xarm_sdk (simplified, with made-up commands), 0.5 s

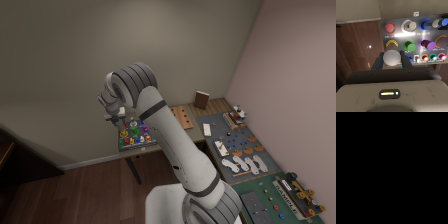R 555 382 870, 9 1 -100, 13 -99 0, 45. Base. Camera 3 142 1528, 68 -8 -73, -11 -99 0
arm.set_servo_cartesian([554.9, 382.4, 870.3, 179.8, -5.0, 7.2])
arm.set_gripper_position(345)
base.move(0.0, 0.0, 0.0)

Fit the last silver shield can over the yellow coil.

arm.set_servo_cartesian([552.9, 382.2, 856.1, 180.1, -6.1, 7.2])
arm.set_gripper_position(260)
base.move(0.1, 0.0, 0.0)
